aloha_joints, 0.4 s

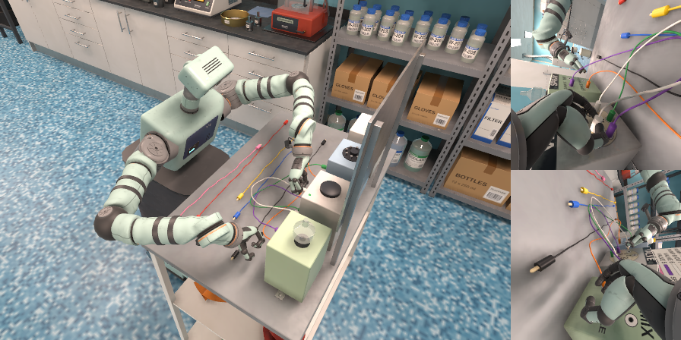R joints 77 86 -41 91 140 -74 -58, 618 -310 57, 50 0 -87, -1 100 0, 12, tips 15 22 91, 15 57 91, 5 36 62. L joints 127 44 -88 83 119 -51 -17, 628 -58 93, 46 1 -89, -2 100 0, 3, tips 14 -28 91, 16 -49 91, 5 -38 53. Torso joints 107. Base. Camera 886 -756 864, -39 62 -68, 84 55 1
[2.215, 0.769, -1.529, 1.453, 2.072, -0.882, -0.302, 0.04, 0.014, -0.028, 0.091, 0.016, -0.049, 0.091, 0.005, -0.038, 0.053, 1.337, 1.500, -0.721, 1.590, 2.446, -1.297, -1.016, 0.15, 0.015, 0.022, 0.091, 0.015, 0.057, 0.091, 0.005, 0.036, 0.062, 0.107, 0.000, 0.000, 0.000]

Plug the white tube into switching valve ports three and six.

[2.195, 0.755, -1.498, 1.398, 2.136, -0.925, -0.364, 0.00, 0.015, -0.033, 0.089, 0.017, -0.043, 0.088, 0.005, -0.038, 0.053, 1.337, 1.500, -0.721, 1.590, 2.446, -1.298, -1.016, 0.15, 0.015, 0.022, 0.090, 0.015, 0.057, 0.091, 0.005, 0.037, 0.062, 0.107, 0.000, 0.000, 0.000]
